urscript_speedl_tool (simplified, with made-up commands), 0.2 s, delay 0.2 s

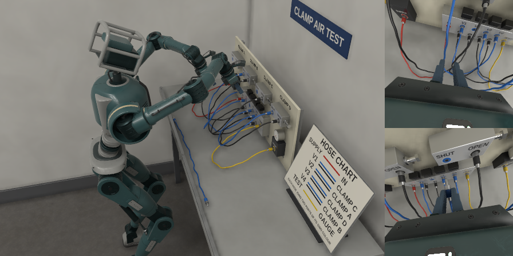R 201 954 1670, 50 86 11, 22 0 -97, 13. L 73 981 1818, 49 87 12, 22 2 -98, 21. Base. Camera 1228, -2 58 82, 100 4 0

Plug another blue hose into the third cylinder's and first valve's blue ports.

right: speedl(in_tool([0.012, -0.002, 0.019, 0.00, 0.00, 0.00]), a=5)
right: rq_move(255)
left: speedl(in_tool([-0.003, 0.000, 0.001, 0.00, 0.00, 0.00]), a=5)
left: rq_move(206)
set_base([0.000, 0.000, 0.00])
